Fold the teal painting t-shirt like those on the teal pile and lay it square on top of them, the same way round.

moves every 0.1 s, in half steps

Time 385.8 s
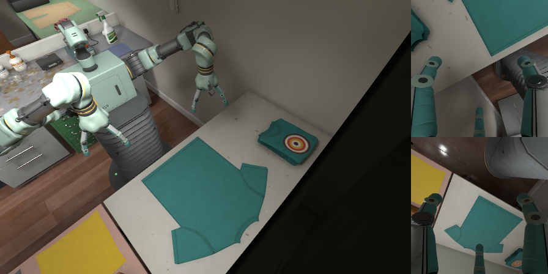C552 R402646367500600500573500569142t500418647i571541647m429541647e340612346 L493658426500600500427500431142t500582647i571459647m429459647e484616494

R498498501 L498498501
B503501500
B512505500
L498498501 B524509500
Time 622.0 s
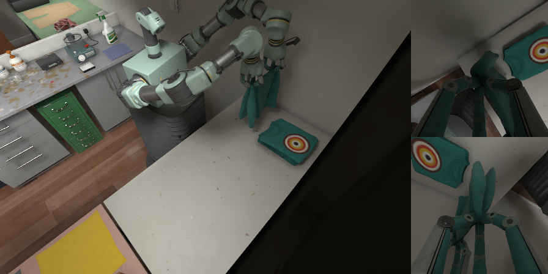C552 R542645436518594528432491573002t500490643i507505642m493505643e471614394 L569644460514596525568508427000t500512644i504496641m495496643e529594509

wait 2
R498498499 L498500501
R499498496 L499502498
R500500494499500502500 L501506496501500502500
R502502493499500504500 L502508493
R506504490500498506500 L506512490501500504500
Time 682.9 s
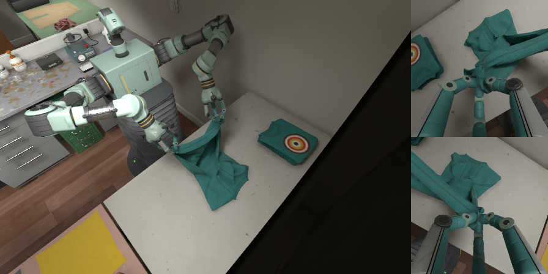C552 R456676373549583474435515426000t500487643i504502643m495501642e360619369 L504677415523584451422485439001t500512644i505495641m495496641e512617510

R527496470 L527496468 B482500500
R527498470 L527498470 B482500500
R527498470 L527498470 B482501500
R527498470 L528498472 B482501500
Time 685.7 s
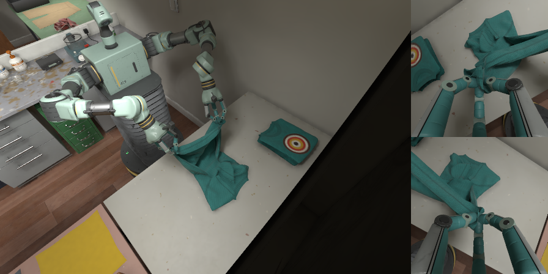C552 R457676372549583474434515426000t500487643i504502643m495501642e357625391 L505677413523584450422486439001t500512644i505495641m495496641e491624514

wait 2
R490504509498500499500 L488502509498500499500
R480510518497500497500 L477510514497500497500
R470518527495500495500 L464516522495500495500
R465520534492500494500 L457520526494500493500
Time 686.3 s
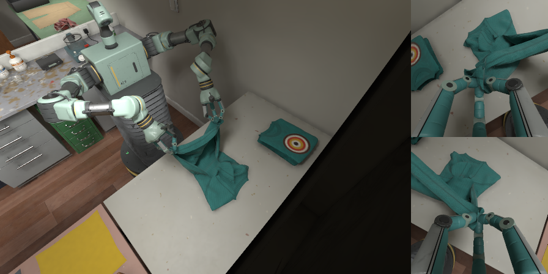C552 R455677374550582472435515426000t500487643i504502643m495501642e354625390 L502679415525582449422486439001t500512644i505495641m495496641e492624516

R460524537492502494500 L452522529494500493500
R457528540492502494500 L448526532494500491500
R455532543492502494500 L445530533494498491500
R454536547490500494500 L441534534491498490500
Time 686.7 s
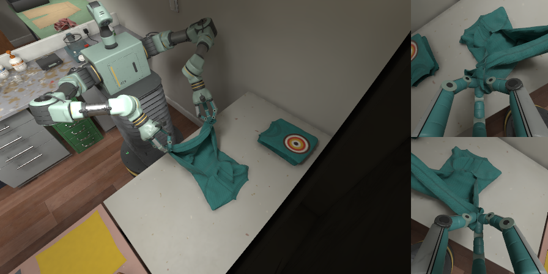C552 R448682380553579468434514426000t500487643i504502643m495501642e347626388 L494683420529579446421487440001t500512644i505495641m495496641e493624519

R456538551490500494500 L441536534492498492500
R457542550490500494500 L438538533492500492500
R460542552492500494500 L440540530494500493500
R464542551492500494500 L439542528496500493500
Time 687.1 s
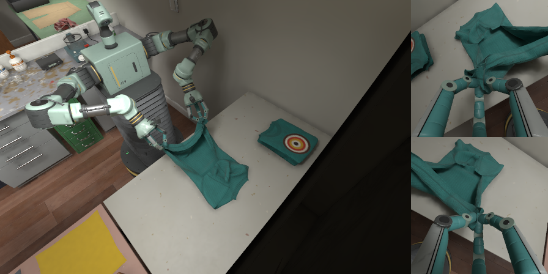C552 R441689388556575463435512425000t500487643i504502643m495501642e343629387 L484690425533575442421488440001t500512644i505495641m495496641e494625520

R465542548495502495500 L443540527497498495500
R469542547495502495500 L446538524495498495500
R474538544495502497500 L452536523495498495500
R478536541495500497500 L456534520497500495500
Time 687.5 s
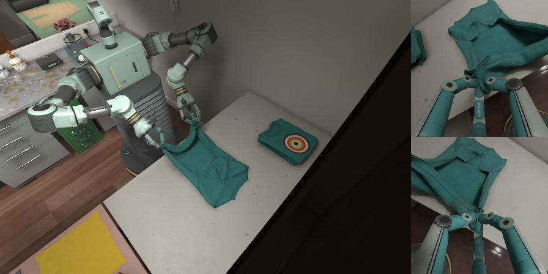C552 R435696395557572460434511425000t500487643i504502643m495501642e343633386 L475697429536572441421489439001t500512644i505495641m495496641e493628516

R481532536495500497500 L461530518497500495500
R483526529 L469524514
R487516522498500499500 L478516510
L489506507
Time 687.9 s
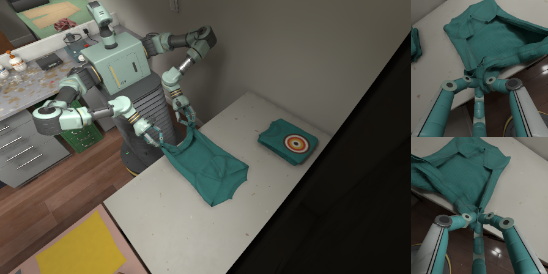C552 R432702401558570459435511425000t500487643i504502643m495501642e345636385 L469702431538570440421490440001t500512644i505495641m495496641e492630511

hold
hold
hold
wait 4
R501500504493488504500e501490502 L499498504502512493500
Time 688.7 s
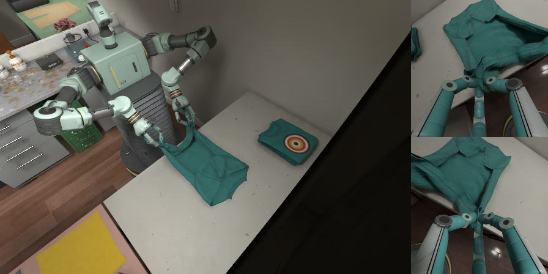C552 R432702401558570459435510425000t500487643i504502643m495501642e346636385 L469702431537570440421490439001t500512644i505495641m495496641e492630511

R500502506487476507500 L497500505507524486500e500490506
R501502510482466511500 L496502507509534481500
R499502513480462511500 L496504507511538479500
R501504510480462511500 L496504509511538479500
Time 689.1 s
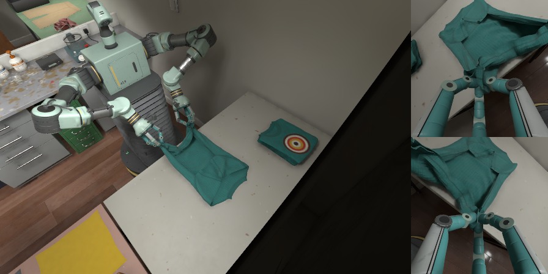C552 R433703402561570462447500415000t500487643i504502643m495501642e345634386 L468702432534570437412500453001t500512644i505495641m494496641e492628513

R501504510478462512500 L498504509509538479500
R501504510480462509500 L498502507509538479500
R501504510478462510500 L496504507509538479500
R501504510480464509500e491502498 L496502507509538479500
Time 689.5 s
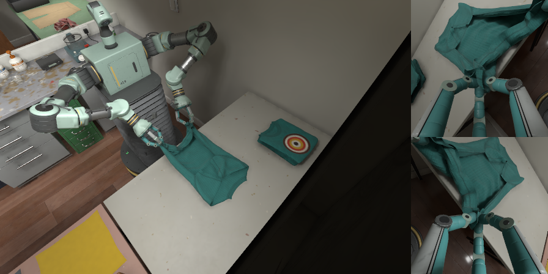C552 R433704404565569468468486406000t500487643i504502643m495501642e343633386 L468703433528570434404514474001t500512644i504495641m494496641e493627516

R501504510478464510500e491510496 L496504507509536479500e511510518
R501502510480464509500e488520495 L498504507507536478500e514520521
R501504510478464510500e486524493 L496506507507536478500e516528521
R501504510478464510500e488524493 L495502505507536478500e514524521
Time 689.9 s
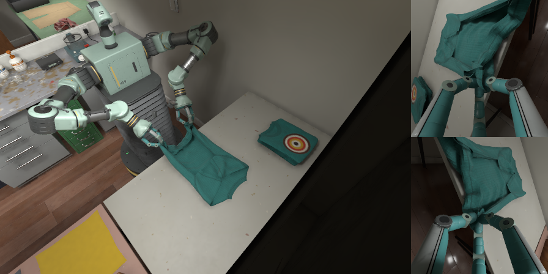C552 R433705405567569473490473404000t500487643i504502643m494500642e341635385 L467705434523570432404528496001t500512644i504495641m494497641e495628519

R501504510478466510500e490520494 L495502505508534477500e516524521
R501502510477466508500e493510498 L493504506508534477500e512522515
R501504510477466508500e496508499 L496504507508534477500e510520514
R500504508477466508500e496508499 L495504505507534478500e507518511
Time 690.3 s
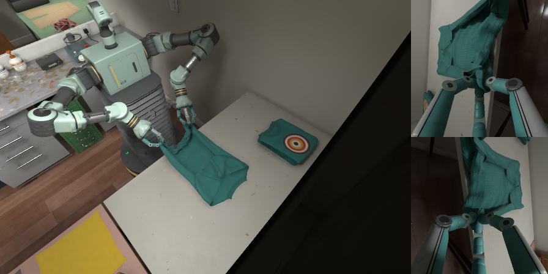C552 R434706407568570478511460409000t500487643i504502643m494500642e340637385 L466705434518570431410540517001t500512644i504495641m494497641e497632522

R500504508478466510500e499504498 L495504505507534478500e505516511
R498504509478468510500e500504500 L495504505508532477500
R498504509476468510500e504502499 L495504505508532475500e501504504
R499502511476468510500e506498500 L493502504510532475500e500502500
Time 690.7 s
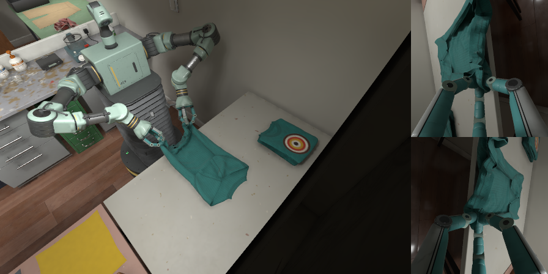C552 R434707408568571482530450419000t500487643i504502643m494500642e339637384 L465707435514571431421550536001t500512644i504495641m494497642e497632523

R501502510476468510500e509498502 L493504504510532475500e501502498
R503502510476468510500e511498501 L495502503510532475500e497496495
R501504510474470513500e515492502 L495502503510532475500e496496493
R501504510474470513500 L495502503510530475500
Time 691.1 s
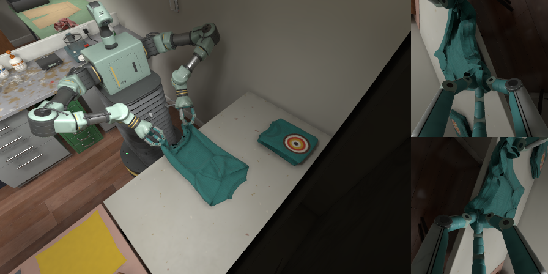C552 R434708409567573484548442434000t500487643i504502643m494500643e340637385 L465708435512573433438558553001t500512644i504495641m494497642e497632523

R501502510474470513500e522482507 L492502502512530474500e495492487
R500500508475470515500e520486505 L492502502512530474500e494490485
R500500508477472514500 L492502502512528476500e492488484
R502500506482480511500 L494502502510520483500
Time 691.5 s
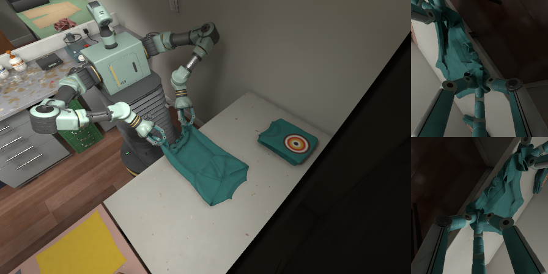C552 R434709411563576484563438453000t500487643i504502643m494500643e343634386 L464708436512576436458562566001t500512644i504495641m494497642e496630521

hold
R499498502
hold
hold
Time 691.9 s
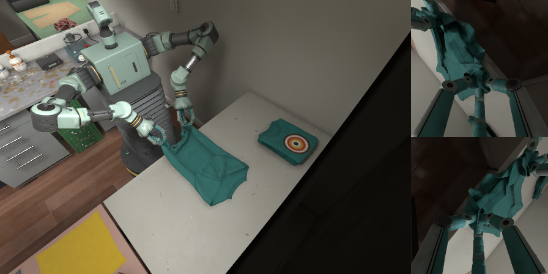C552 R434709411562577484566437459000t500487643i504502643m494500643e345632386 L463709436512577438463562569001t500512644i504495641m494497642e495629520

hold
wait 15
R499500504493492504500 L497498503504508493500
R500500506486486510500e518492504 L495500503509516485500
R498502509481478513500e522490507 L493500504513522478500
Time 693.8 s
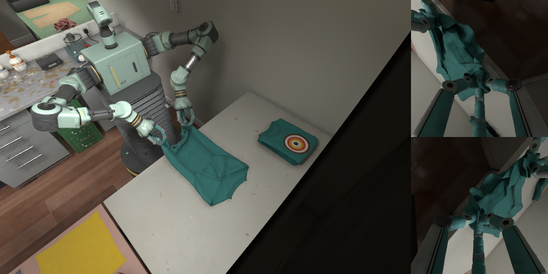C552 R434709411561577484569438463000t500487643i504502643m494500643e346632386 L463709436512578439468561572001t500512644i504495641m494497642e494628519

R498502509479476516500e525488508 L493502504513524478500e484478477
R496504509479474516500 L493502504513526478500e489490482
R499504511479474516500 L493502504513526480500e489490482
R499504511479474516500 L493502504515526479500e484482477
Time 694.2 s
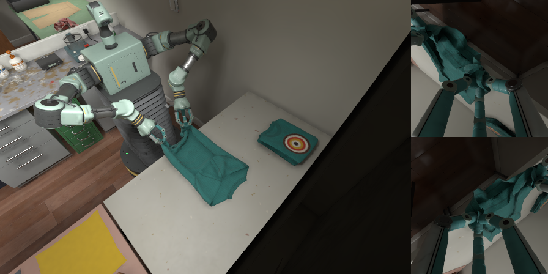C552 R434710413557581483578441481000t500487643i504502643m494500643e350629388 L462710436513581443487559580001t500512644i504495641m494497642e492624516

R499502511479472516500e528480513 L493502506515526479500e484484477
R496504509482472517500e523490508 L491504506515528479500e487492481
R496504509482472517500e523490508 L491504504515528479500e489492480
R498504509482472517500 L491504504516528481500e484486477
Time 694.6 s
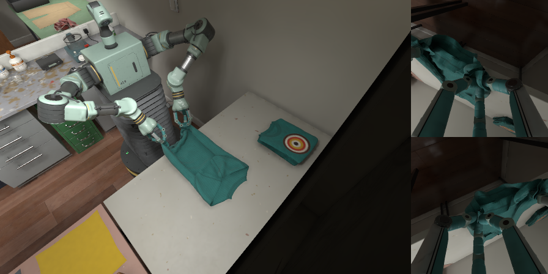C552 R433712414551584483585448501000t500487643i504502643m494500643e354625390 L461711437514584448507551585001t500512644i504495641m494497642e489622513

R498506509482472517500 L493506504516528481500e476478473
R498506509484472517500 L493506504514528484500
R496508509486472516500 L491508504514530484500
R496506509486472516500 L491508504514528484500
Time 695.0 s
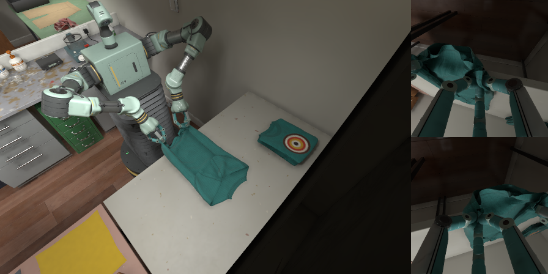C552 R433713415546587482588457520000t500487643i504502643m494500643e359621393 L460712438515587453526542587001t500512644i503495641m494497642e486618508

R496508509486472516500 L491508504516528483500
R498508509486472516500 L491508504517528485500
R496508507486470518500 L491508504517530485500i477516478
R496508509488470518500 L491508504515530488500
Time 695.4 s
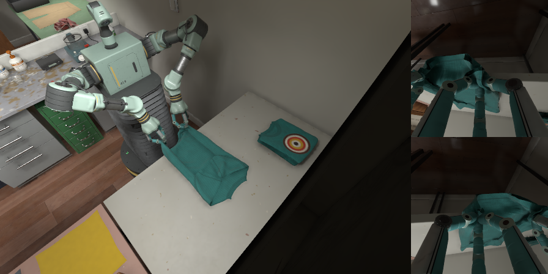C552 R433715416541590482587468538000t500487643i504502643m494500643e364617397 L459714438516590459544530584001t500512644i503495641m493497642e481614504

R496508509488472518500 L491508504515528488500
R498504507492480510500 L495504503510520491500
hold
hold
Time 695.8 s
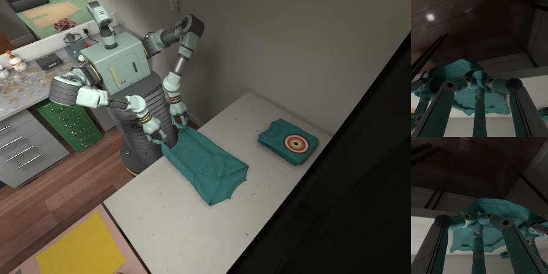C552 R432716417536592482583477551000t500487643i503502643m494500643e367614400 L458716439516592463557522579001t500512644i503495641m493497642e477612501

R499498502
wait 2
R502498506501498498500 L496498501499502502500
R504498507503494497500 L493500498497506503500
R507500511505492495500 L491500496495508505500
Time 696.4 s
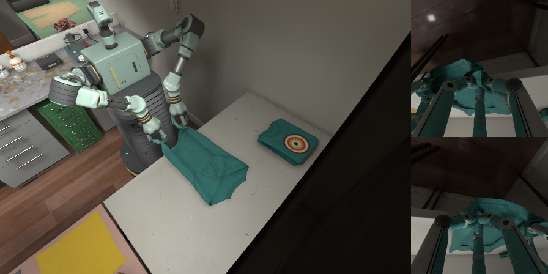C552 R433716418537591484582476552000t500487643i503502643m494500643e367615399 L457716438514592463557523579001t500512644i503495641m493497642e478612501

R509500512504490493500 L490502494493510506500
R512502515506488490500 L490502492491512506500
R512504515507488488500 L490504492490512509500
R512506513507488488500 L488506493488512509500
